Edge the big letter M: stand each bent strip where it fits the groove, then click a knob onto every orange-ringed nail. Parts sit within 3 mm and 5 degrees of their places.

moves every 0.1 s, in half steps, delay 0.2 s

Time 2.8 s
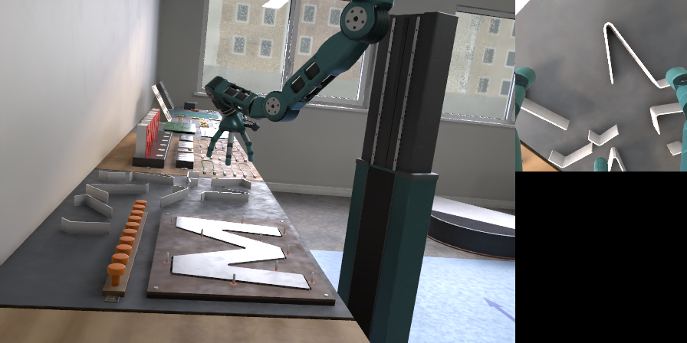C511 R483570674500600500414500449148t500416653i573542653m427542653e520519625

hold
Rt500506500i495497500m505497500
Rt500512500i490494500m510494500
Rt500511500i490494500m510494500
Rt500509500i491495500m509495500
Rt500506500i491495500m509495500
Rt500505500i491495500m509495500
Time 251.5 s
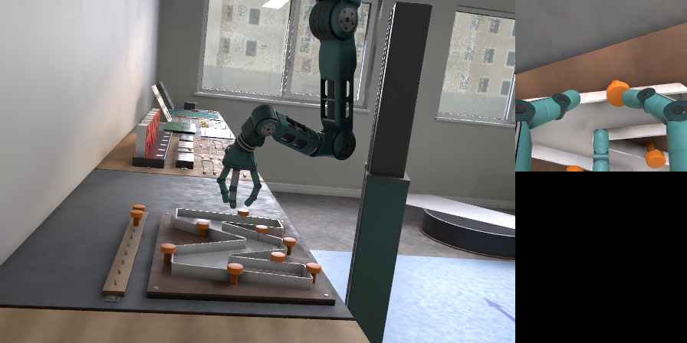C511 R492584583500600497578498437052t500466652i530517653m471517652e560541608

R372500471502514500500
R374500473502514502500
R376498473502514502500
R380498472500514502500
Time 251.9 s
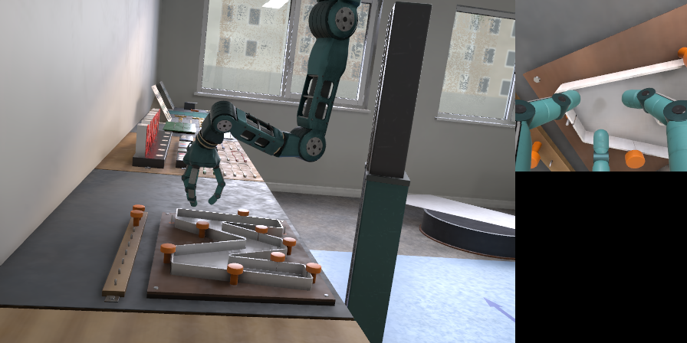C511 R466585577501600499571498430052t500465652i530517653m471517652e536541594

R392498475500512502500
R411500481502510502500
R440504485
R467510492500504502500
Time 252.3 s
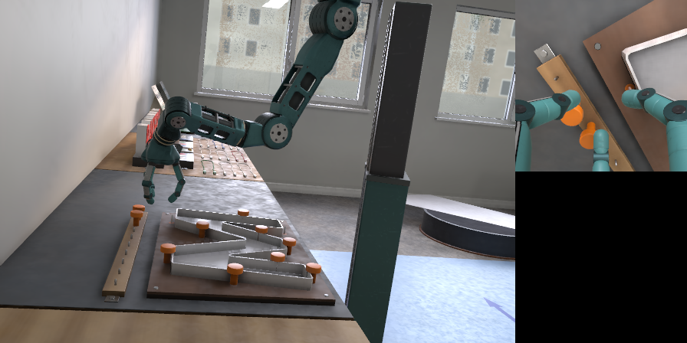C511 R440584572501600499564499423052t500465652i530517653m471517652e511533585

R486510498
R496508500
R502506500
R502504500
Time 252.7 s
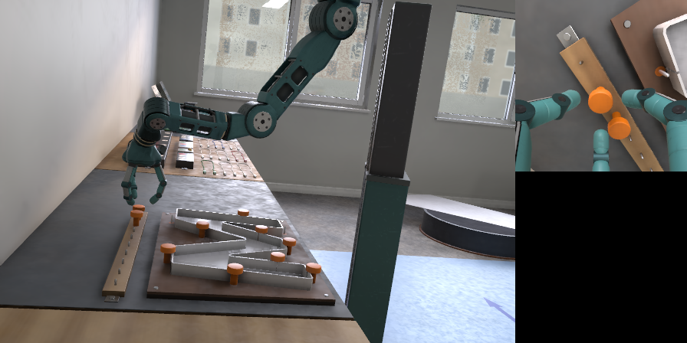C511 R431586570500600500561500421052t500465652i530517653m471517652e502527581

hold
hold
R500512502t500502500i497498500m502499500
R500524504t500505500i495497500m504498500
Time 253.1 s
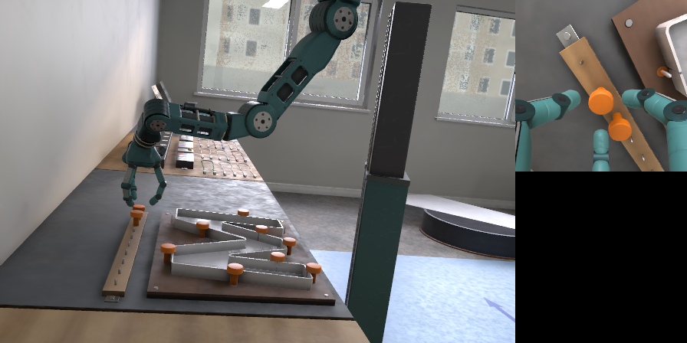C511 R431587570500600500561500421052t500465652i530517653m471517652e502527581

R500526504
R500520502t500504500i495497500m504498500
R500512500t500504500i495497500m504498500
R500506500t500504500i495497500m504498500
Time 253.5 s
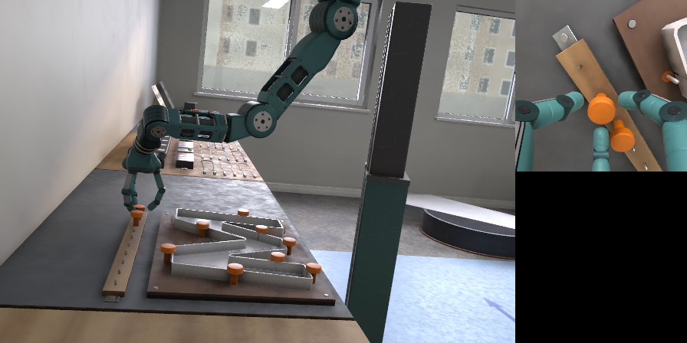C511 R431591570500600500561500421043t500470652i526515653m474515652e502527582

Rt500504500i495497500m504498500
Rt500504500i495497500m504498500
Rt500504500i495497500m504498500
Rt500504500i498499500m504498500
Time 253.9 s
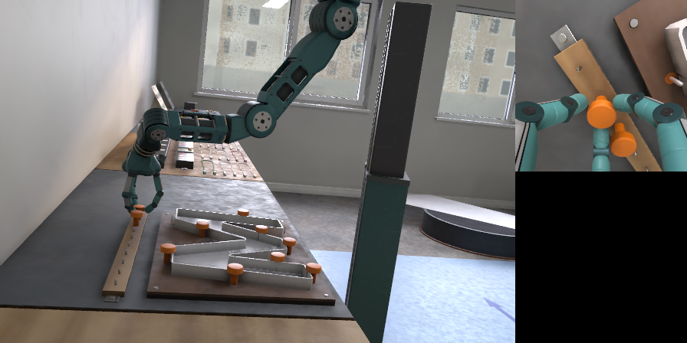C511 R431592570500600500561500421032t500475652i520512653m478513652e502527582

Rt500504500i500500499m499500500
Rt500507497i489493494m510494495
Rt500521489i470483480m529484482
Rt500532479i459476465m541477466
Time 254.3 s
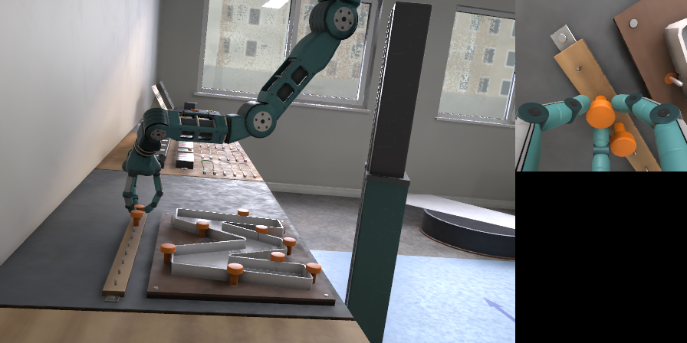C511 R431592570500600500561500421028t500478653i519511653m479512653e502527582

Rt500532479m540477466
Ri460477464m541477465
Ri459477464
hold
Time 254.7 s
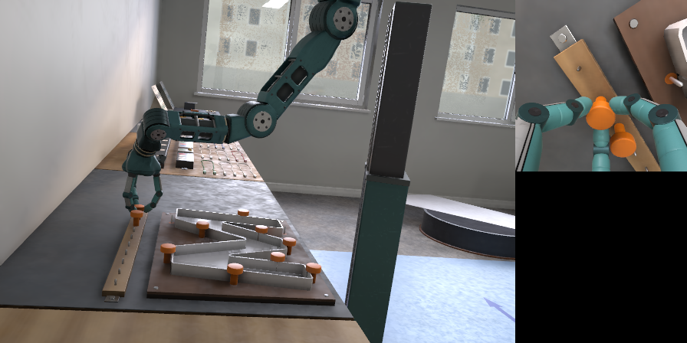C511 R431592570500600500561500421024t500481651i517510652m481511652e502527582

R500498500
R500490500
R500478500t500532479i459477463m542476464
R500460500t500532478i458477462m542476462
R500448500t500533478i458476461m543476461
R500454500
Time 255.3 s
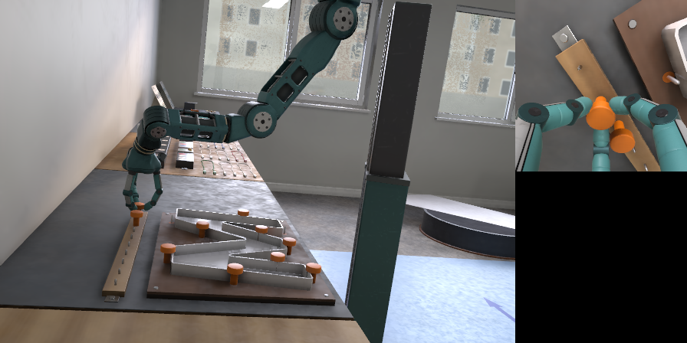C511 R431590570500600500561500421024t500481651i516509652m481511652e503527582

R500470500
R500486500i458477461m543476461
hold
hold
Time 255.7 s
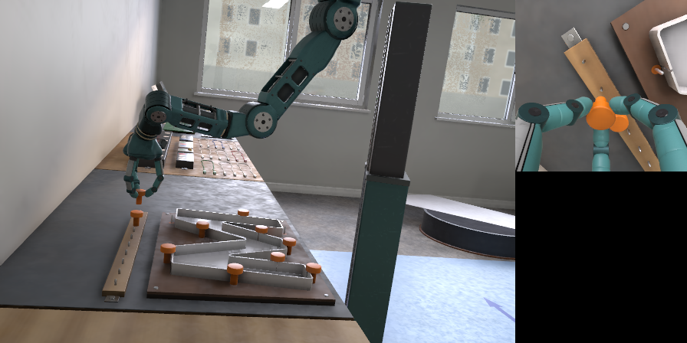C511 R431581570500600500561500421023t500481651i516509652m481511652e503527582

R514500500500494500500
R532500500500488500500i457477461m543476461
R563500500498480500500i457477461m543476461
R587500499496472500500i457477461m543476461
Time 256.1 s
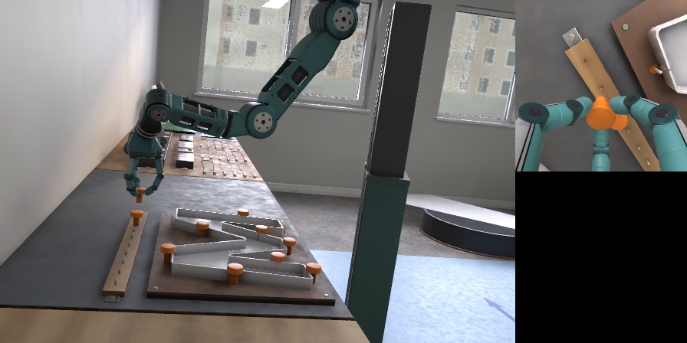C511 R432580570500600500562500422023t500481651i516509652m481511652e504528582

R589508499498472500500t500534476i456476458m545475458
R572516499498476500500t500535476i456476458m545475458
R544520499498484500500i456476458m545475458
R518520500i456476458m545475458
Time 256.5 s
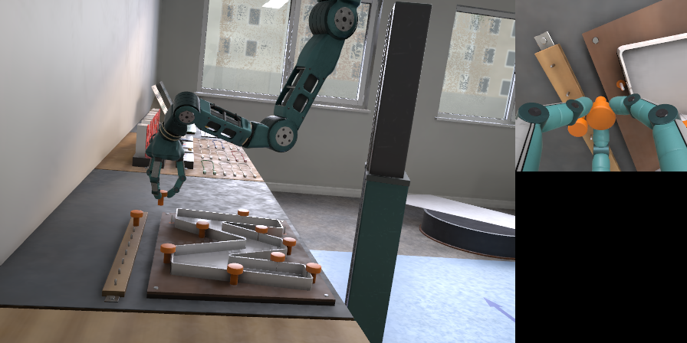C511 R448581570499600499575500434023t500481651i516509652m481511652e520536587

R504514500i456476458m545475458
R500506500500500498500i456476458m545475457
R500500500i456476458m545475457
Ri456477458m545475457
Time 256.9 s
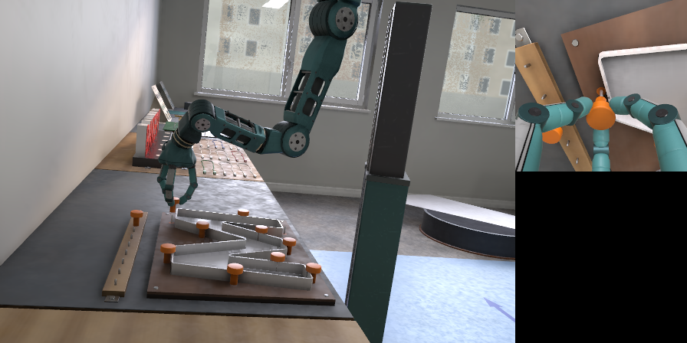C511 R454585570499600498580499439023t500481651i516509652m481511652e526539590

Ri456477458m545475457
R500502500i456477458m545475457
R500506500i455477458m545475457
R500512500498500500500i455477458m545475457
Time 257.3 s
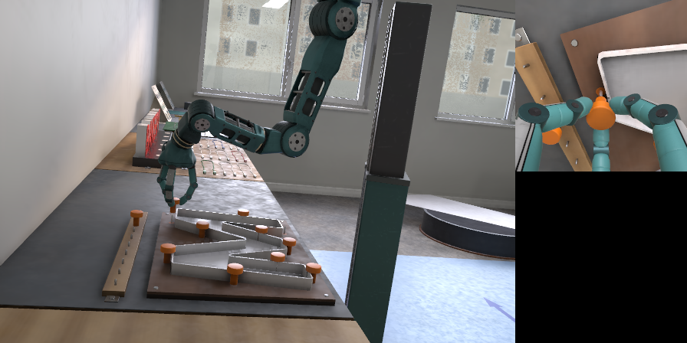C511 R454585570500600498580499440023t500481651i516509652m481511652e526539590

R500516500i455477458m545475457
R500520500i455477458m545475457
R500522500i455477458m545475457
R500524500i455477458m545475457
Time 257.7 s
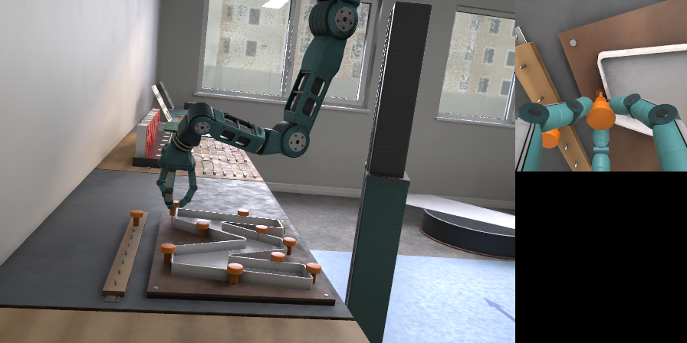C511 R454587570500600497580498440023t500481651i516509652m481511652e527539590

R500524500i455477458m545476457
R500522500i455477458m545476457
R502522500i455477459m545476457
R502528500i455477459m545476458
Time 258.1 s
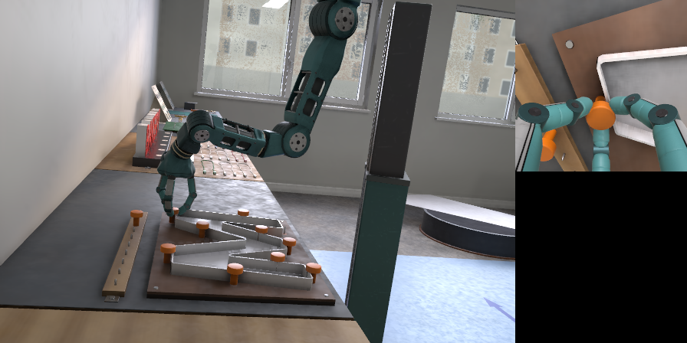C511 R454592570500600497580498440023t500481651i516509651m481511652e527539590

R502534500i456475457m544475459
hold
R500532500
hold
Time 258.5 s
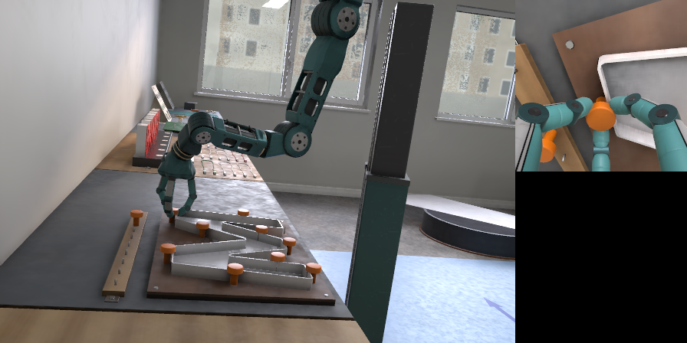C511 R454592570498600497580499440023t500481650i517510651m481511651e527539590

hold
R500518500
R500508500
R500502500
R500496500
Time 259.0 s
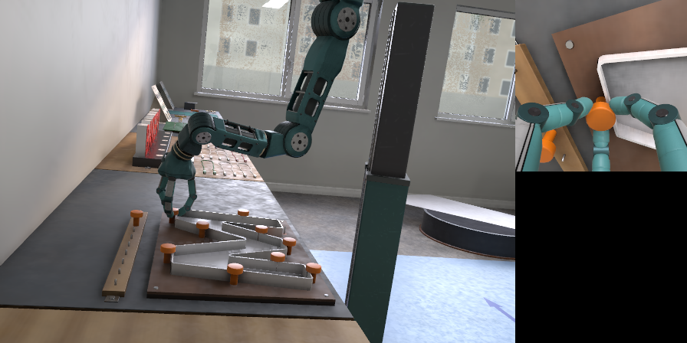C511 R454592570498600497580499440023t500481650i516509651m481511651e527539590

R500496500
R500496500
hold
hold
Rt500519490i474485483m526485484
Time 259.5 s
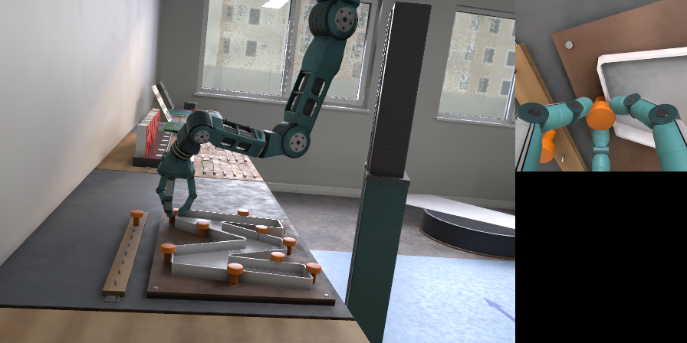C511 R454592570500600497580498440023t500481650i516509651m481511651e527539590

Rt500499500i499500500m501500500
Ri501500500m499500500
Rt500499500
Rt500499499i500500499m499500499
Rt500498499i501501499m499501499
Rt500490501i510505500m493504500
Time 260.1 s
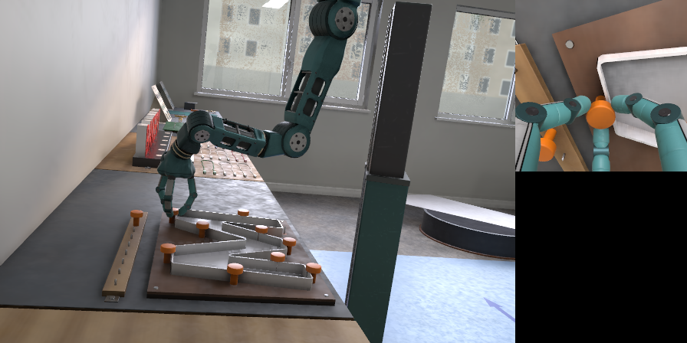C511 R454592570500600497580498440029t500478651i519511652m478513652e527539590

Rt500489502i513507500m491505501
Ri509505501m494504501
hold
hold
Rt500499500
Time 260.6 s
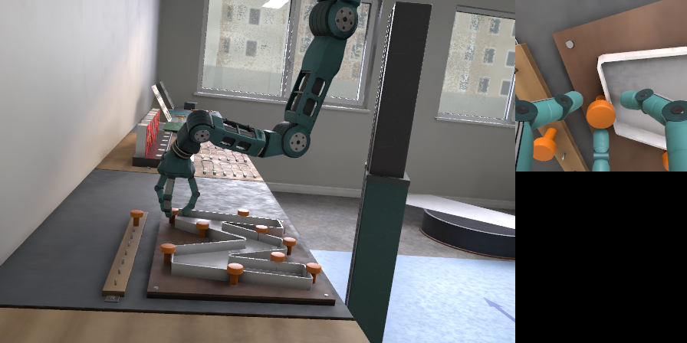C511 R454592570499600497580498440049t500468652i529517652m471517653e527539590

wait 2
R500488500
R498476498500502500500
R487468492502506500500
R472466481502510500500
R448476468502518500500
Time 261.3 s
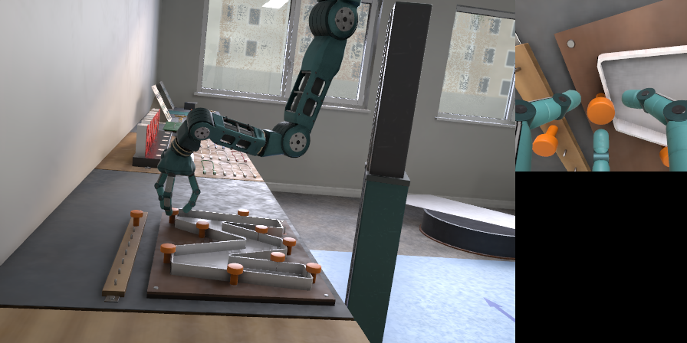C511 R453589570499600497579498439051t500466652i530517653m471517653e527539590

R430492458504524500500
R426500457504526500500
R433500462502524500500
R454504471500516500500
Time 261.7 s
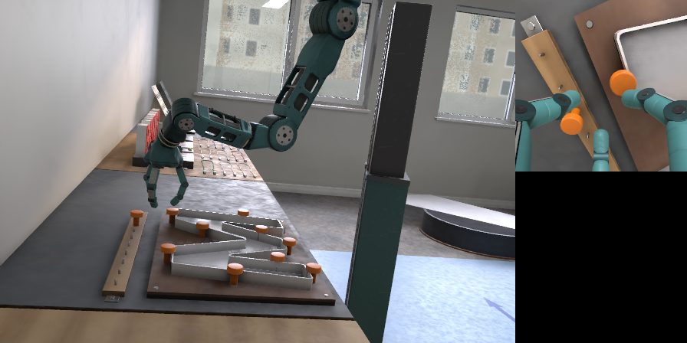C511 R444584564499600499571499430051t500466652i530517653m471517653e514534583

R476508485500508500500
R491508495500504500500
R498508498
hold
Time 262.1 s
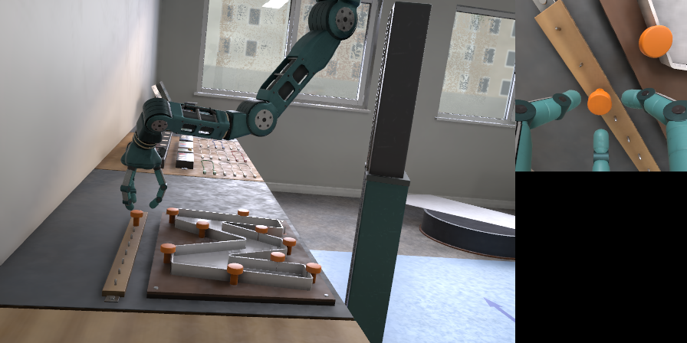C511 R433585558500600500562500421051t500466652i530517653m471517653e502525575

hold
hold
hold
R500512502t500505500i495497500m505497500
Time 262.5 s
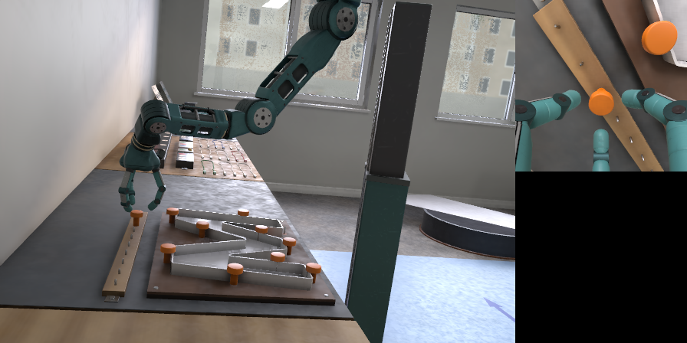C511 R433586557500600500561500421051t500466652i530517653m471517653e501524575

R500524502
R500526502t500505500i495497500
R500520500t500505500i495497500m505497500
R500514500t500505500i495497500m505497500
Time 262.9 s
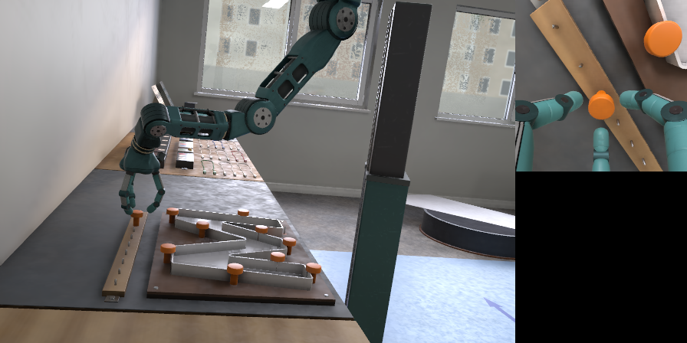C511 R433589558500600500561500421044t500470652i527515653m474515653e501524575

Rt500505500i495497500m505497500
Rt500505500i495497500m505497500
Rt500505500i495497500m505497500
Rt500505500i499499500m501499500
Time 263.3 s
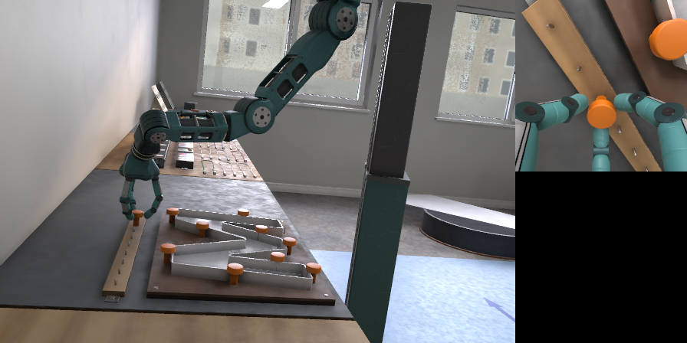C511 R433592558500600500561500421032t500475652i521512653m479512653e501524575

Rt500514493i481489489m519489489
Rt500528483i464479472m536479472
Rt500537472i455474455m545474455
Rt500536474i456475457
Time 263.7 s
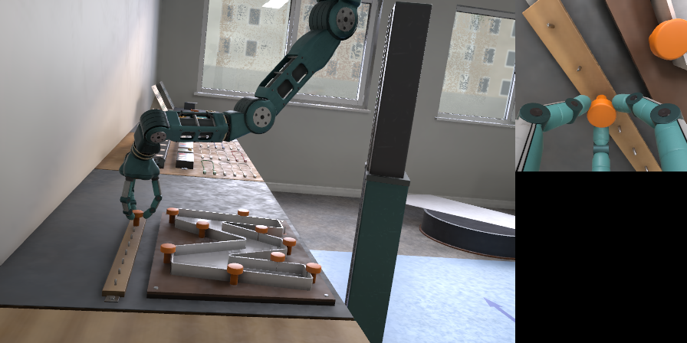C511 R433592558500600500561500421026t500479653i519511653m481511653e501524575

Rt500535475i456475458m544474457
hold
hold
R500490500
R500478500
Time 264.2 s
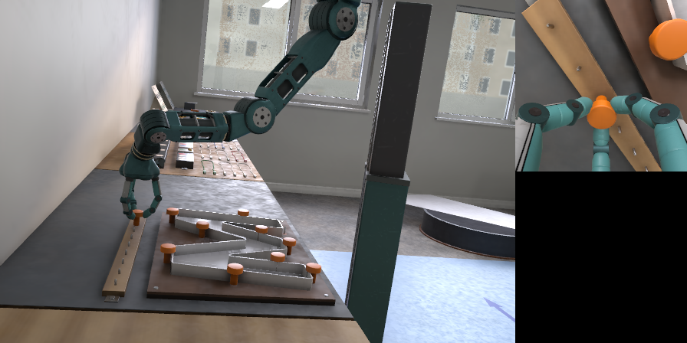C511 R433592558500600500561500421023t500481651i518510651m482510652e501524575

R500462500
R500450500502500500500
R500454500
R500468500
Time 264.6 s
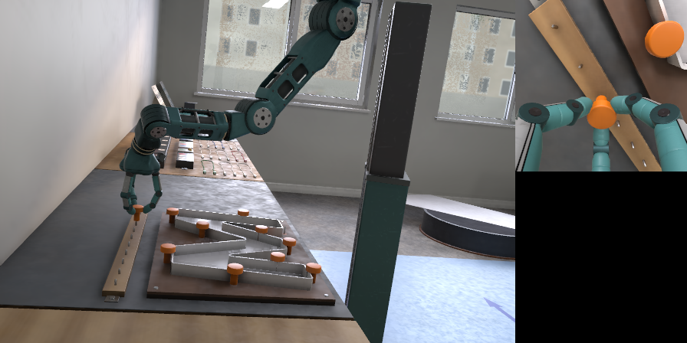C511 R433588558500600500561500421023t500481651i518510651m482510652e501524575

hold
R500496500
hold
hold
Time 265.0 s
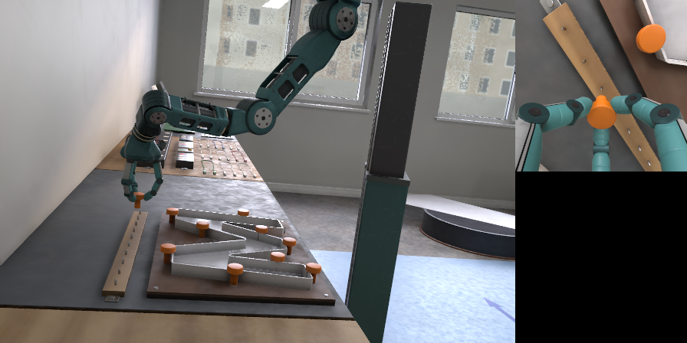C511 R433581558500600501561501421023t500481651i518510651m482510652e501524575

R512500499500496500500i456476459
R528500497500494500500
R554500495498490500500
R578500494498484500500i456476459m545475456
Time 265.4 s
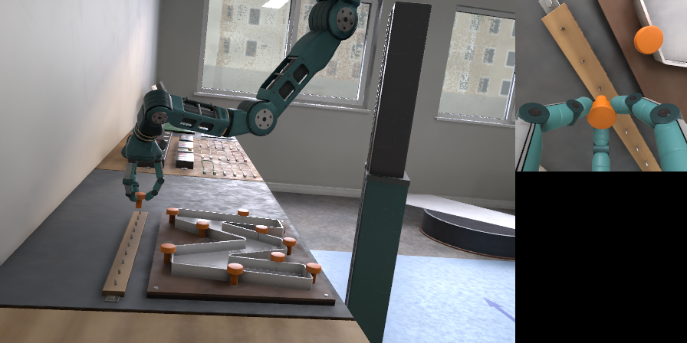C511 R434580557500600501562501422023t500481651i518510651m482510652e502525575

R604500493500478500500i456476459m545475456
R618500496500474500500i456476459m545475456
R625500501498472500500i456476459m545475456
R627500504498472498500i456476459m545475456
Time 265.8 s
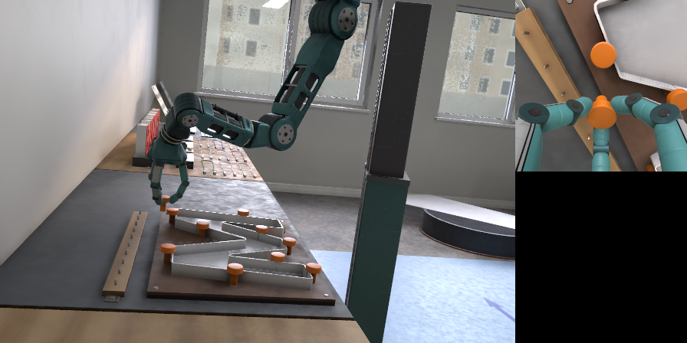C511 R452580556499600500572501431023t500481651i518510651m482510652e516534580

R628500510498472498500i456476459m545475456
R627502515500470498500i456477459m545475456
R625502521500470498500t500534476i456477459m545475456
R626500525498470498500i456477459m545475456
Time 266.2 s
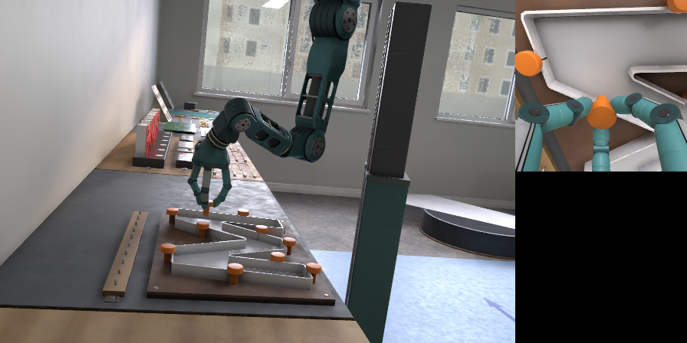C511 R480580557499600499585500447023t500481651i518510651m482510652e538541591

R625500531498470498500i456477459m545475456
R623502535498470498500i456477459m545475456
R616502538498472498500i456477459m545475456
R601504538498474498500i456477459m545475456
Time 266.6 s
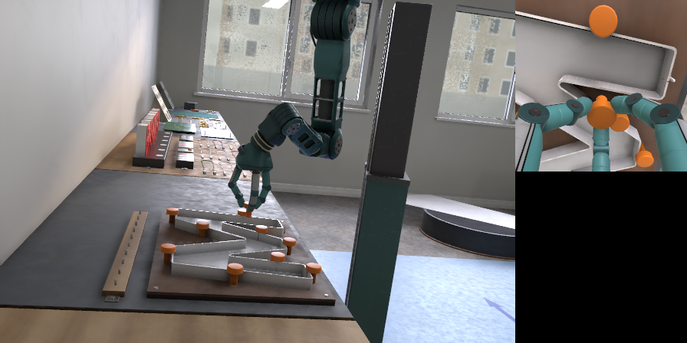C511 R507580563499600498595500468023t500481651i518510651m482510652e554541611

R576510531500480496500i456477459m545475456
R551518520500486496500i455477459m545476456
R527522509500492498500i455477459m545476456
R512520503i455477459m545476456
